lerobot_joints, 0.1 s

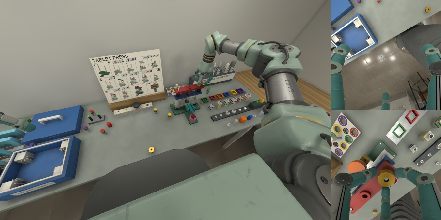R joints 97 47 -106 61 -110 99 -29, 589 -433 231, 0 0 -100, -98 -19 0, 41, tips 0 -28 146, 24 14 147, -25 14 147. L joints 131 67 -96 123 -111 138 -83, 328 329 451, 0 0 -100, 0 -100 0, 142, tips 0 82 147, 71 -41 147, -71 -41 147. Torso joints 473. Base. Camera 98 -24 683, 59 -20 -78, -31 -95 0
{"right_j1.pos": 96.8, "right_j2.pos": 46.9, "right_j3.pos": -106.5, "right_j4.pos": 60.6, "right_j5.pos": -110.4, "right_j6.pos": 98.9, "right_j7.pos": -29.1, "right_grip.pos": 29, "right_thumb_x.pos": 0.0, "right_thumb_y.pos": -28.4, "right_thumb_z.pos": 146.2, "right_index_x.pos": 24.3, "right_index_y.pos": 14.4, "right_index_z.pos": 146.7, "right_middle_x.pos": -24.9, "right_middle_y.pos": 14.2, "right_middle_z.pos": 147.0, "left_j1.pos": 131.3, "left_j2.pos": 67.0, "left_j3.pos": -95.8, "left_j4.pos": 122.5, "left_j5.pos": -110.7, "left_j6.pos": 137.9, "left_j7.pos": -82.5, "left_grip.pos": 100, "left_thumb_x.pos": 0.0, "left_thumb_y.pos": 82.0, "left_thumb_z.pos": 146.6, "left_index_x.pos": 71.1, "left_index_y.pos": -41.1, "left_index_z.pos": 146.5, "left_middle_x.pos": -71.1, "left_middle_y.pos": -41.0, "left_middle_z.pos": 146.5, "t1.pos": 473.0, "forward.pos": 0.0, "left.pos": 0.0, "turn_left.pos": 0.0}

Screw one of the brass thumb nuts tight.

{"right_j1.pos": 98.0, "right_j2.pos": 46.8, "right_j3.pos": -108.9, "right_j4.pos": 61.1, "right_j5.pos": -108.6, "right_j6.pos": 97.5, "right_j7.pos": -61.0, "right_grip.pos": 29, "right_thumb_x.pos": 0.0, "right_thumb_y.pos": -27.6, "right_thumb_z.pos": 146.2, "right_index_x.pos": 24.1, "right_index_y.pos": 14.3, "right_index_z.pos": 146.7, "right_middle_x.pos": -24.5, "right_middle_y.pos": 13.9, "right_middle_z.pos": 146.9, "left_j1.pos": 131.3, "left_j2.pos": 67.0, "left_j3.pos": -95.8, "left_j4.pos": 122.5, "left_j5.pos": -110.7, "left_j6.pos": 137.9, "left_j7.pos": -82.5, "left_grip.pos": 100, "left_thumb_x.pos": 0.0, "left_thumb_y.pos": 82.0, "left_thumb_z.pos": 146.6, "left_index_x.pos": 71.1, "left_index_y.pos": -41.1, "left_index_z.pos": 146.5, "left_middle_x.pos": -71.1, "left_middle_y.pos": -41.0, "left_middle_z.pos": 146.5, "t1.pos": 473.0, "forward.pos": 0.0, "left.pos": 0.0, "turn_left.pos": 0.0}
